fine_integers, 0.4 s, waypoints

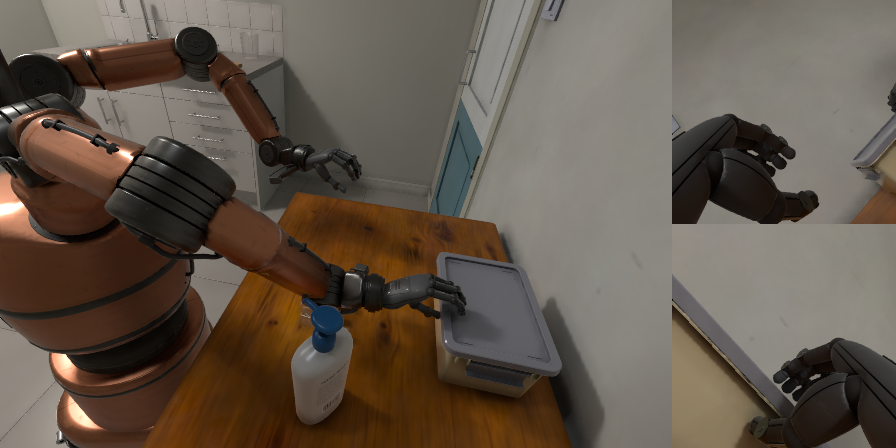R 514 -611 104, 62 -56 -55, 40 -38 83, 35, tips 12 15 104, 17 63 105, 3 63 105, -11 63 103. L 531 -279 181, 37 -76 -54, -24 49 -84, 34, tips 13 -16 105, 18 -62 105, 3 -63 105, -10 -63 102. Camera 130 -797 537, 48 65 -59, 83 -55 6
51442,-61127,10449,20122,8757,4840,3527,1230,1489,10410,1681,6283,10529,317,6269,10489,-1052,6349,10270,53145,-27896,18128,-5790,25209,-13741,3366,1295,-1613,10460,1778,-6220,10524,335,-6257,10523,-1021,-6339,10215

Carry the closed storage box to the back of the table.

49364,-58925,12751,20118,8760,4841,3386,1223,1609,10410,1684,6269,10533,320,6280,10485,-1048,6359,10266,53155,-27874,18130,-5768,25084,-13884,3383,1280,-1626,10459,1783,-6227,10522,332,-6238,10518,-1006,-6336,10214
